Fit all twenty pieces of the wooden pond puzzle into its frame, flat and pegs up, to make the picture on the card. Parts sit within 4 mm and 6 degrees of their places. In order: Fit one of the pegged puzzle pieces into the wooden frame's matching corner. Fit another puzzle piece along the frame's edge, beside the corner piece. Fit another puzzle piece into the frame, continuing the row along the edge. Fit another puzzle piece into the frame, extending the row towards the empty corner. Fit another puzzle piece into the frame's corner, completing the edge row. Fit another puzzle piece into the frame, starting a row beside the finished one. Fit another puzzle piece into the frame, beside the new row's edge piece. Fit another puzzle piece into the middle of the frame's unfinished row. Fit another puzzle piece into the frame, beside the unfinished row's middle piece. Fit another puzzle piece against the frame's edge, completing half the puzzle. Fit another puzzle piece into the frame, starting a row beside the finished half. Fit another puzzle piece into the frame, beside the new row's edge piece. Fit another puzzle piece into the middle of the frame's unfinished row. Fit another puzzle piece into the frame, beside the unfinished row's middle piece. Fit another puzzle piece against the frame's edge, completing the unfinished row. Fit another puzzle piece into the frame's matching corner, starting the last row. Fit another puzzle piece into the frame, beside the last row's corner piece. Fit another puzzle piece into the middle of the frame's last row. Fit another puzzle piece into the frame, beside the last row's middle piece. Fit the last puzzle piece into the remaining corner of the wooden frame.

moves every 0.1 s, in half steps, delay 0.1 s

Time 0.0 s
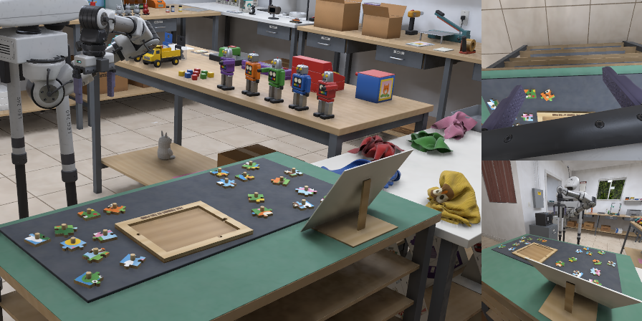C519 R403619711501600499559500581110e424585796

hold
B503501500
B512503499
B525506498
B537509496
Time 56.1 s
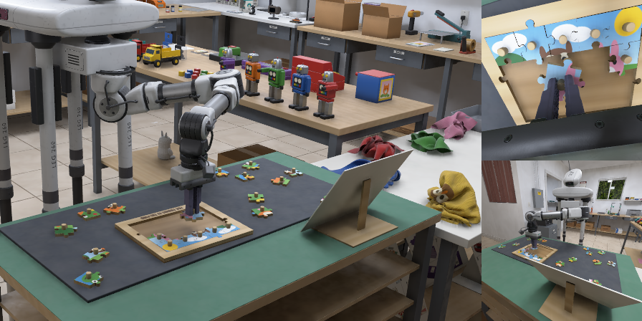C519 R478671631501600500430501429010e497606722

R459504459499452501500
R475510477497466500500
R487518488500480500500
R494526495500492500500
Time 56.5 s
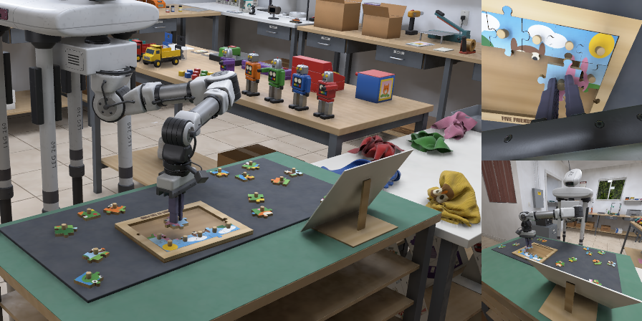C519 R470673624501600499455500411010e495605711

R499530499
R500520500
hold
hold
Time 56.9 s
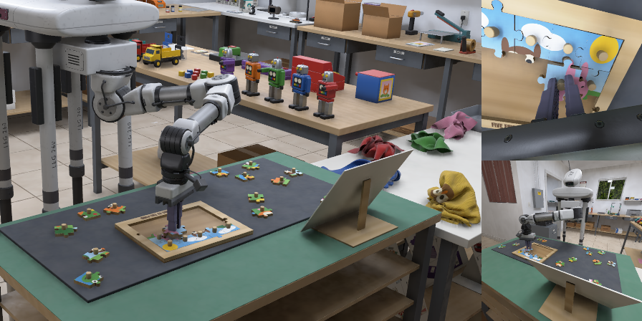C519 R470678623501600499456500410010e495607710

hold
R500504503
R500510503
R500512503
R500510500
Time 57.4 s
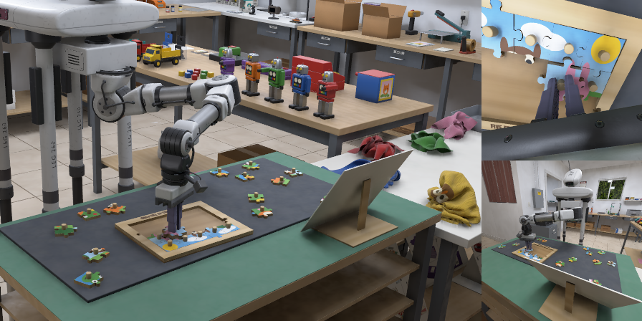C519 R470679623501600499456500410010e495608710

R500506500
hold
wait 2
R500504500
R501510499500500500511
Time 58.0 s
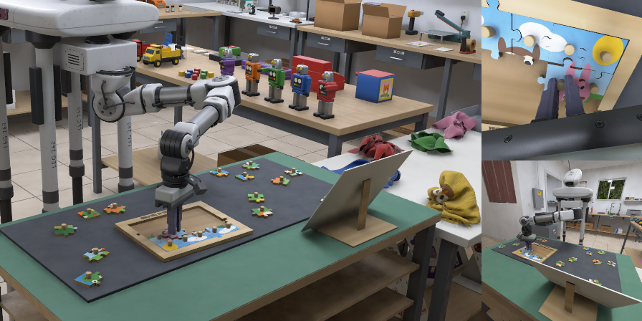C519 R470680623501600499456500410010e495608710

hold
R500504500
hold
hold
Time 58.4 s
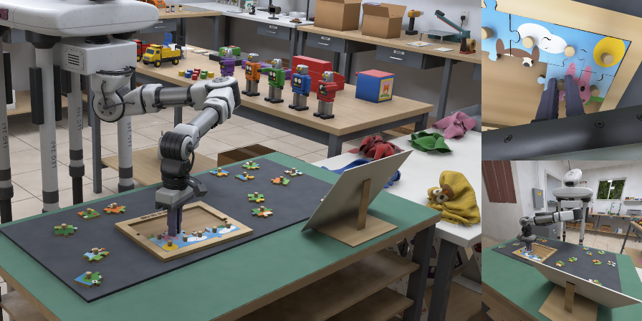C519 R470681623501600499456500410015e495609709

hold
R500498500500500500509
R500482500
R503464503
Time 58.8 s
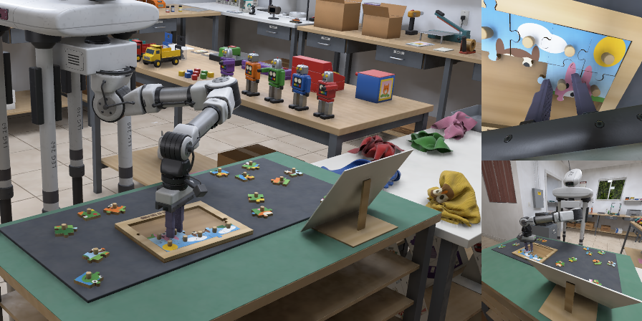C519 R470681623501600499456500410030e495609709

R510458515500496500500
R521466533500494500500
R536480556500492500500
R550490575500488500500
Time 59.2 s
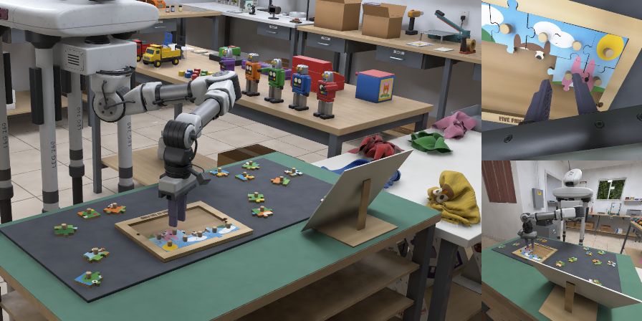C519 R472674627501600499459500409030e495605714

R561494590500486500500
R568494600500488500500
R570496604501488501500
R568496605501488501500e493504612
